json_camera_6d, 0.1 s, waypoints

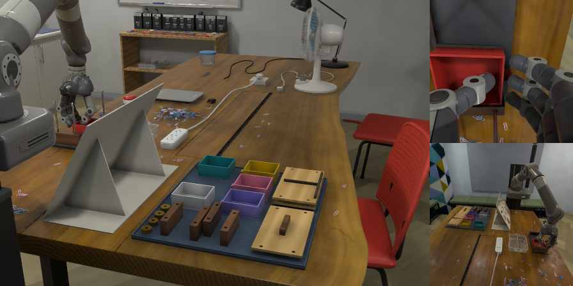R -497 -85 1801, -7 92 37, -94 -19 29, 17, tips 0 -21 175, 30 19 178, 0 20 178, -30 19 178. Base. Camera 609, 0 -94 -35
{"arm": {"position": [-0.497, -0.085, 1.801], "rotation": [-0.336, 0.331, -0.882, -0.939, -0.188, 0.288], "gripper": 0.017, "thumb": [0.000, -0.021, 0.175], "index": [0.030, 0.019, 0.178], "middle": [0.000, 0.020, 0.178], "ring": [-0.030, 0.019, 0.178]}, "base": [0.000, 0.000, 0.000]}

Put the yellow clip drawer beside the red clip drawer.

{"arm": {"position": [-0.497, -0.095, 1.797], "rotation": [-0.336, 0.331, -0.882, -0.939, -0.188, 0.288], "gripper": 0.018, "thumb": [0.000, -0.021, 0.175], "index": [0.030, 0.020, 0.178], "middle": [0.000, 0.020, 0.178], "ring": [-0.030, 0.020, 0.179]}, "base": [0.000, 0.000, -0.001]}
